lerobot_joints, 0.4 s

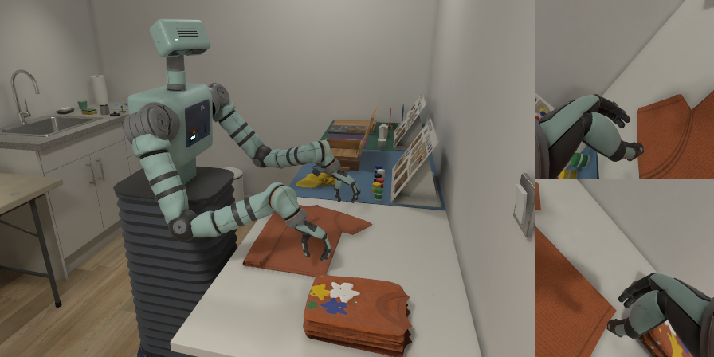R joints 24 17 -9 96 36 -90 45, 537 -227 65, 1 0 -100, 100 -1 1, 31, tips 13 17 105, 18 61 105, 4 61 105. L joints 37 12 -17 84 31 -89 52, 585 141 88, 4 1 -100, -100 1 -4, 37, tips 13 -15 104, 18 -64 105, 4 -64 105. Torso joints 306. Base. Camera 707 -1239 690, -27 90 -35, 96 28 -3
{"right_j1.pos": 24.0, "right_j2.pos": 17.3, "right_j3.pos": -8.9, "right_j4.pos": 95.5, "right_j5.pos": 36.0, "right_j6.pos": -89.8, "right_j7.pos": 44.6, "right_grip.pos": 39, "right_thumb_x.pos": 12.6, "right_thumb_y.pos": 17.4, "right_thumb_z.pos": 104.6, "right_index_x.pos": 17.7, "right_index_y.pos": 61.1, "right_index_z.pos": 105.3, "right_middle_x.pos": 3.6, "right_middle_y.pos": 61.3, "right_middle_z.pos": 105.5, "left_j1.pos": 36.5, "left_j2.pos": 11.9, "left_j3.pos": -16.6, "left_j4.pos": 83.9, "left_j5.pos": 31.2, "left_j6.pos": -88.7, "left_j7.pos": 51.6, "left_grip.pos": 45, "left_thumb_x.pos": 12.9, "left_thumb_y.pos": -14.7, "left_thumb_z.pos": 104.4, "left_index_x.pos": 17.5, "left_index_y.pos": -63.8, "left_index_z.pos": 105.3, "left_middle_x.pos": 3.5, "left_middle_y.pos": -64.1, "left_middle_z.pos": 105.1, "t1.pos": 306.0, "forward.pos": 0.0, "left.pos": 0.0, "turn_left.pos": 0.0}

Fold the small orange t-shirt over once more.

{"right_j1.pos": 26.1, "right_j2.pos": 17.4, "right_j3.pos": -9.9, "right_j4.pos": 88.6, "right_j5.pos": 34.7, "right_j6.pos": -84.2, "right_j7.pos": 42.7, "right_grip.pos": 39, "right_thumb_x.pos": 12.6, "right_thumb_y.pos": 17.9, "right_thumb_z.pos": 104.3, "right_index_x.pos": 17.8, "right_index_y.pos": 60.6, "right_index_z.pos": 105.4, "right_middle_x.pos": 3.4, "right_middle_y.pos": 61.4, "right_middle_z.pos": 105.3, "left_j1.pos": 47.1, "left_j2.pos": 12.2, "left_j3.pos": -22.0, "left_j4.pos": 62.4, "left_j5.pos": 31.3, "left_j6.pos": -75.0, "left_j7.pos": 50.1, "left_grip.pos": 46, "left_thumb_x.pos": 12.8, "left_thumb_y.pos": -14.8, "left_thumb_z.pos": 104.4, "left_index_x.pos": 17.5, "left_index_y.pos": -63.6, "left_index_z.pos": 105.4, "left_middle_x.pos": 3.5, "left_middle_y.pos": -64.0, "left_middle_z.pos": 105.2, "t1.pos": 306.7, "forward.pos": 0.0, "left.pos": 0.0, "turn_left.pos": 0.0}
